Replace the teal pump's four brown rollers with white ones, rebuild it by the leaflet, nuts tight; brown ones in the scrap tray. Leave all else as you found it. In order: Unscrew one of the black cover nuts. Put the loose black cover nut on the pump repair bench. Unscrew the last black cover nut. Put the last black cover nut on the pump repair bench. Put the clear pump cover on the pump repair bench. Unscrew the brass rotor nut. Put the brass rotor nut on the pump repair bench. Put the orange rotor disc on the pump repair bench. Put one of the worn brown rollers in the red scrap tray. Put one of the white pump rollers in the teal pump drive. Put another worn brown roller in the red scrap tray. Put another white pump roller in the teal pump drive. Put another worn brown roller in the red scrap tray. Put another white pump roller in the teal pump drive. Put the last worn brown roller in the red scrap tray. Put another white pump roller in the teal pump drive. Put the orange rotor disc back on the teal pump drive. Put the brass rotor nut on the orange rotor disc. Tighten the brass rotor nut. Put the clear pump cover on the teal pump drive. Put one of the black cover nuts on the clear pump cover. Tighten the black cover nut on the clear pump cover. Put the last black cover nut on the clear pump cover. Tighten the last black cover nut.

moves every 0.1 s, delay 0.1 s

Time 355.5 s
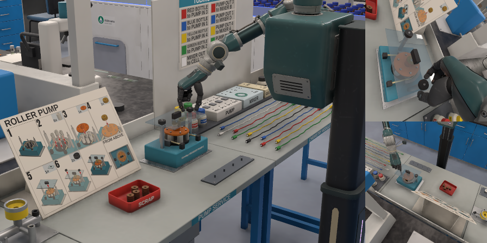C520 R505655715500600500403500475019t515523624i515571625m506543574r490540566l479539559e601570728

R500500497500466500500e495536499
R500499497500458500500e489543497
R501500498499451500500
R500499499499446500500
R499499498500442500500e448510491
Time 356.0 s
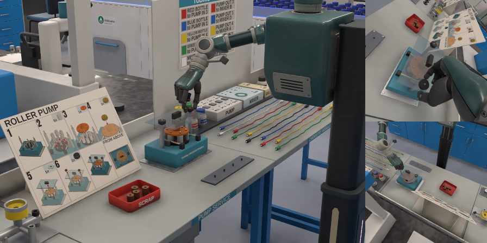C520 R505656715500600500440500420019t515523624i515571625m506543574r490540566l478539560e597586728

R499498498500441500500
R500498499500441500500e440499485
R500498499500440499500e443494480
R500498500501445499500t500505500i500495500
R500498499501454499500
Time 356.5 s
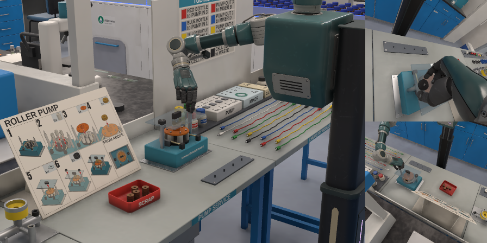C520 R505656714499600498537499407019t515523624i515571625m506543574r490540566l478539560e572588721

R501499500501468499500t500505500i500495500e475495488
R501498500502483499500t500501500i500499500
Rt500505499i500495499m500500499r500501499l501500499
R500499499501499500500t501510497i502490497m500500497r500500497l501500497
Rt501516495i502485495
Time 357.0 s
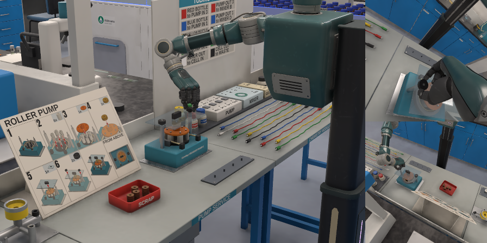C520 R505656714500600500569499427012t515528625i515566625m506543574r490540566l479539559e562586717

Rm500500497r500500497l501500497
R501499499501503500500t501515496i502485496m500500497r500500497l501500497
R501499499501521500500m500500497r500500497
R501499499501542500500t501509498i502490498m500500497r500500497l500500498
R501500499501556501500t501507498i501493498m500500497r500500497l500500498e542505518
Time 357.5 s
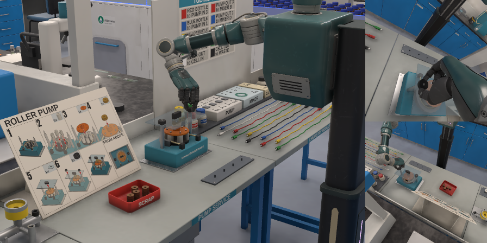C520 R505656714500600500555500416010t515529624i516564625m506543569r490540561l479539555e563587717

R501500498501560501500t502508498i501491497m500500497l500500498
R501500498500561501500t503510498i501490497m500500497r500501498l500501498e553498518
R500500498500561501500t503512497i501488497m500500497
R500500498500560501500t503514496i501487496m500501498r500501499
R501500498501558501500t504515496i502486496r500501499l500501499e548489507
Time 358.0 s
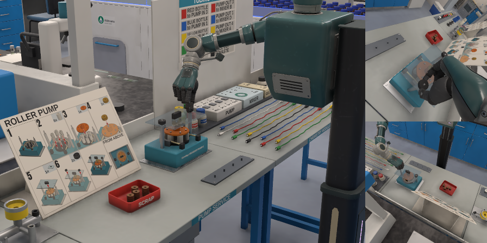C520 R505655715501600500457500410010t514529624i516564625m506543564r490540558l479540552e587587726

R501501498501550501500m500501499e536483504
R501500498501541501500r499501499l500501499
R501501498500535500500r499501499e515483501
R501501498500533500500
R501501498501532500500e502482501
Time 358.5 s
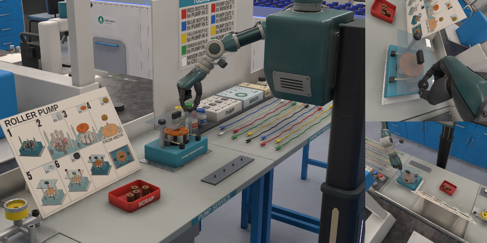C520 R505655715501600499406500465010t514529624i516564625m506545563r490542556l478542551e603580728

R501501497501530500500r500502499
R501500497501529500500
R501501497501530500500e498503501
R501501497501535500500
R500500498501540500500
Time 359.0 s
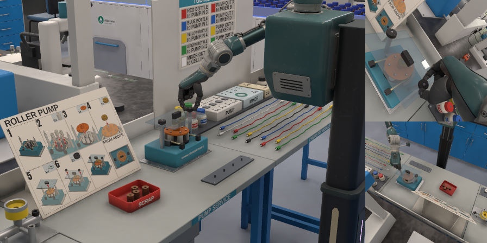C520 R505656715500600499403500524010t514529624i516564625m506545563r490543556l478542551e604576728

R500500498501545500500
R500500498501552499500e468512498
R500500498502557499500
R499500498502560499500e448512492
R499500498502560499500
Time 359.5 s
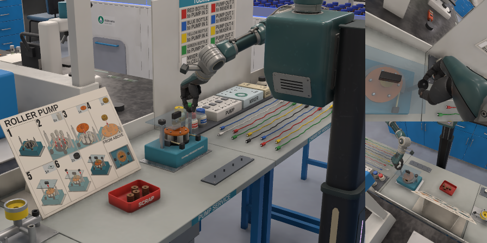C520 R505656715500600499449501586010t515529624i516564625m506545563r490543556l478542551e593581728

R500500499501561499500t505515496e448514485
R500499499501556499500t503509498i500491498
R500499498501543499500t501502500i500499500
R500499498501520499500t500499500i500501500
R500500498500486499500t500499500i501501500
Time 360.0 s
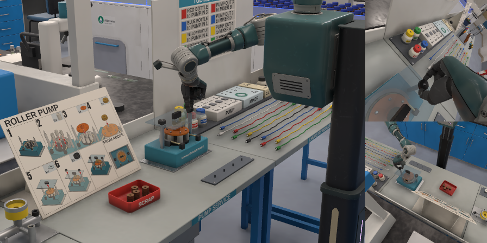C520 R505656715499600499534501594012t514528624i516565626m506545563r490543556l478542551e573588722

R501500498500459499500t500498500i500502500e525486511
R501500498500446499500t500497500i500502500
R501499498500444500500t500496500i500503500
R500500498499444500500m500499504r500499502l500499501e547489511
R501500499499444500500t501498500m500499506r500498506l501498505
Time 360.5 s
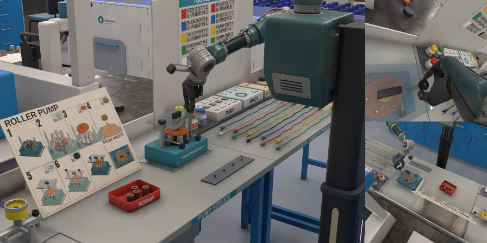C520 R505656715500600500463500593017t514524624i516569626m506545563r490543556l478542551e584584726

R500500498499444500500m500500507r500498504l500499504e545487506
R500499498499446501500i499501500m500500506r500497504l500499503
R500499498499453501500m500500505r500498504l500500502e524483502
R500499499499458501500
R500499499499463501500m500500502l501500502
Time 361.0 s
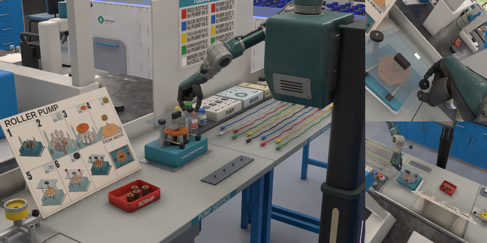C520 R505656714501600500405501530019t515523624i515570626m506543572r490539563l478540556e602577728

R500499500500468501500r500500502
R500499500500472501500l500500502
R500499499500473500500m500500501r500501501l500500502
R500500499500471500500r500501501
R500500498500467500500
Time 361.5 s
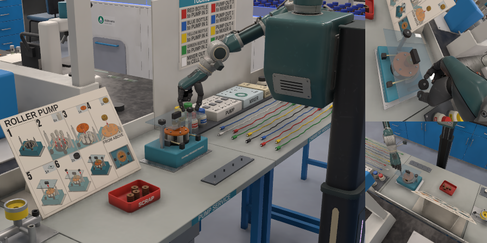C520 R505656715501600500403501478019t515523624i515571626m507543574r490540565l478540559e603572728

R500499498499464500500e498542498
R500499497499460500500
R502501499499453500500
R500499498499447501500
R499498498499445500500e451510492
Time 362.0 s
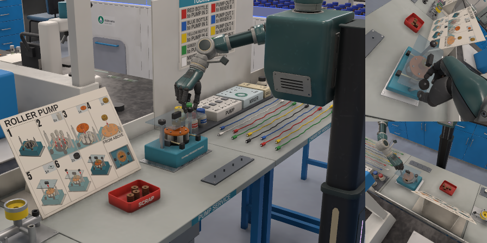C520 R505656715500600500439500421019t515523624i515571626m507543574r490540566l478540559e598586727

R499499498500444500500
R499498499501444500500e443500486
R500498499501444499500e446495482
R500498500501444499500
R500498499501447499500t500505500i500495500e456494481
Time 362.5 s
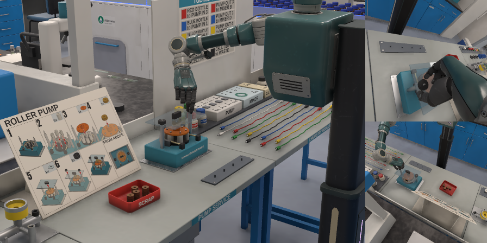C520 R505656714499600499530499405019t515523624i515571626m507543574r490540566l478540559e573588722

R500498500501454499500i500494500
R501497501501465499500t500505500i500494500
R501499500501481499500t500502500i500498500
Rt500505499i501493498m500500499r500500499
Rt501511497i502487496m500500497r500500497l501500498
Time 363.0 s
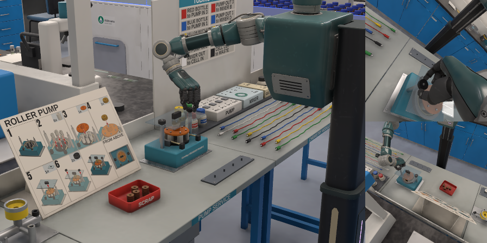C520 R505656714500600499578499438012t515527625i515566626m507543574r490540566l478540559e560587716

Rt501516495i503484494
R500499499501502500500i502484495m500500497r500500497l501500497
R500499499501517501500t501516495i502484495m500500497r500500497
R501499499501537501500i502483495m500500497l500500498e518502511
R501499499501550501500m500500497r500500497l500500498
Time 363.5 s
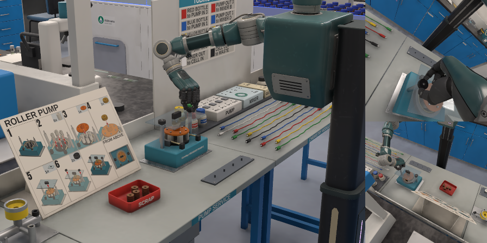C520 R505656715500600500562500421009t515529624i515564625m507544569r490540561l479540556e563587717

R501499499500554500500m500500497l500500498
R501500498500554500500m500500497r500501497l500501498e543501517
R500500498500555500500
R500499498501555501500t504515496m500500497r500501498l500501498
R501500498501555501500e552496511
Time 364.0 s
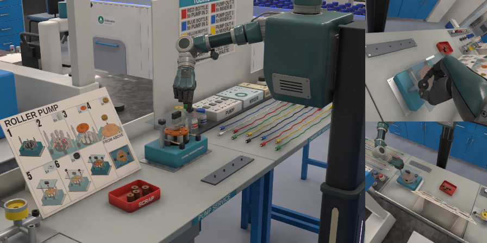C520 R505656715501600500474500404010t514529624i515564625m507544565r490541558l478541553e585587726

R501500498501554501500m500501498r499501498l500501498
R501500498501554501500e543488505
R500500498500547501500e531481503
R500500498500538501500r500502499e515470503
R500500498501532500500
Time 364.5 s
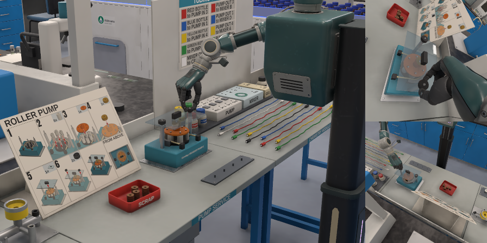C520 R505656715501600499413500450010t514529624i515564625m507545563r490542556l478542551e601582728

R501500498501530500500e501472500
R501500498501529500500
R501500498500527500500
R501500497500528500500
R501500497500531500500
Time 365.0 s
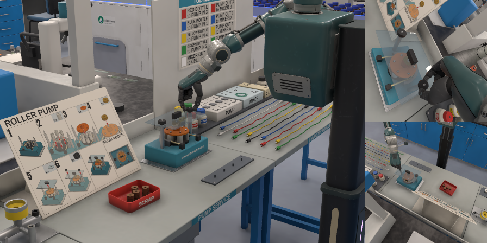C520 R505656715500600499400500502010t514529624i515564625m507545563r490543555l478542551e602570728

R501500498501534500500
R501500498501535500500
R501500498501536500500
R500499498501536500500t505516495i503485495e480508499
R500499498501536499500
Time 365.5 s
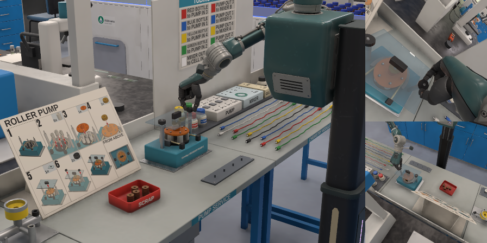C520 R505656715499600500415500553010t514529624i515564625m507545563r490543555l478542551e601576728

R500499498501536499500
R500499498500537499500
R500499498500537500500e470507495
R500499498501532499500
R500499498501523499500t508516495i501485495
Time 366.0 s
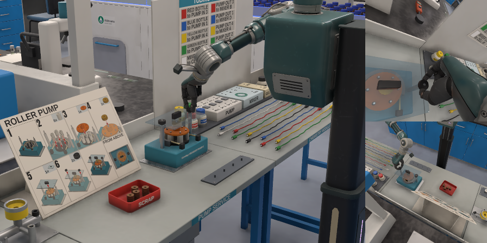C520 R505656715499600499461500592010t512529624i517563625m507545563r490543555l478542551e588579727

R501499498500516499500
R501499498500513499500
R500499498500496500500t510516495i501486495
R500499498
hold
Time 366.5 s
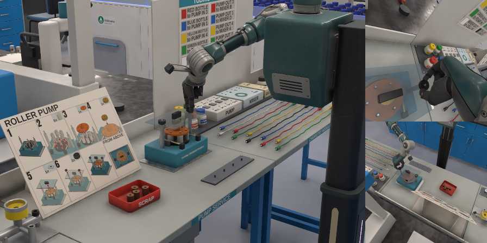C520 R505656715499600500472500596010t514529624i516564625m507545563r490543555l478542551e583581726

hold
hold
Rt504509498i500492498
Rt500501500i500499500
Rt500499500i500501500
Rt501499500i501501500
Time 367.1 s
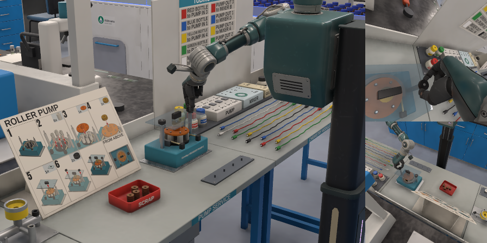C520 R505656715499600500472500596011t514528624i515564625m507545563r490543555l478542551e583581726

Rt501498500i500502500
R501500499t501498500i500502500
Rt501496500i500504500
Rm500499503r500498502l500499502
Ri500503500m500500506r500499504l500499503
Rr500498507l501498506
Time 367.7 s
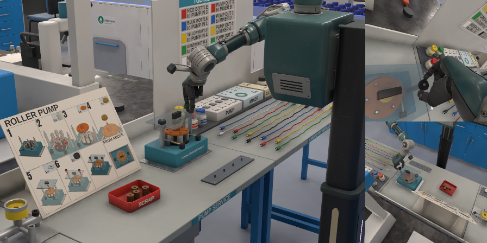C520 R505656715499600500473500596018t515523624i516570625m507544565r490542557l478541552e583581726

R500496498t500499500i499501500m499500506l500499504
R501490497501499500500m499499505r500499503l500500503
R504483494501497499500t500494500i499505500m500499505r500500502l500500502
R509479488500494499500t500489500i500511500m500500502r500500502e510486503
R514474480500490500500t500488500i500512500m500500501r500500502
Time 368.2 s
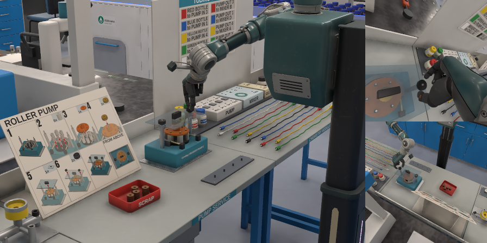C520 R506653714500600500471500596021t515522624i515572625m506543573r490541563l478540557e584579726

R520469472500485500500r500500502l501500501
R524464468500482500500m500500501
R526463465499480500500
R525466466499481499500l500499501e528484502
R522471469500483499500e523486501
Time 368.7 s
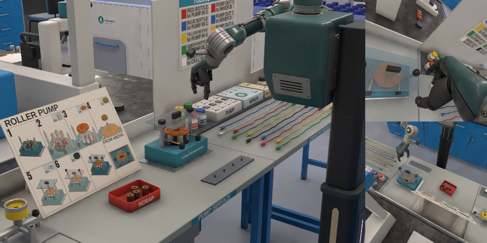C520 R516637701500600501448499585039t515510624i515584625m506543574r490541565l479540559e595572728

R518479475500487499500e519490501
R513488482499490500500e515495499
R508495488499494500500
hold
hold
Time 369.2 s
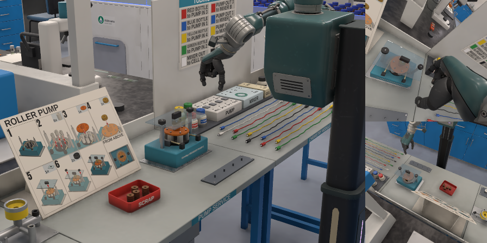C520 R525628691500600500430500572039t515509624i515584625m506543574r490541566l478539559e603567728

hold
hold
hold
hold
hold
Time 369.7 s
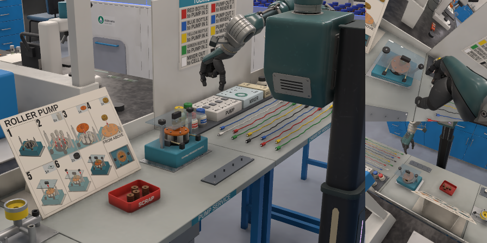C520 R524628691500600500431500572039t515509624i515584625m506543574r490541566l478539559e603567728

hold
hold
hold
hold
hold
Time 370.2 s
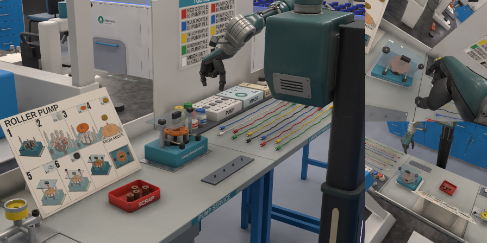C520 R524628691500600500431500572039t515509624i515584625m506543574r490541566l478539559e603567728

done
